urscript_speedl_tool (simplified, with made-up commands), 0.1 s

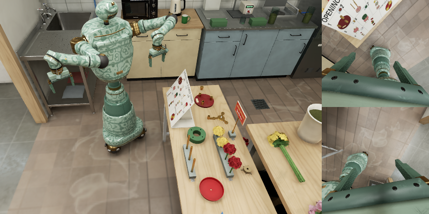R -587 876 1062, 0 100 0, -79 0 -62, 110. L -10 920 1428, 0 100 0, -79 0 -62, 110. Base. Camera 2118, 1 70 72, 100 -2 0

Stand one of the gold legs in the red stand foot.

right: speedl(in_tool([0.000, 0.000, 0.000, 0.00, 0.00, 0.00]), a=5)
right: rq_move(0)
left: speedl(in_tool([0.000, 0.000, 0.000, 0.00, 0.00, 0.00]), a=5)
left: rq_move(0)
set_base([0.023, -0.008, 0.00])
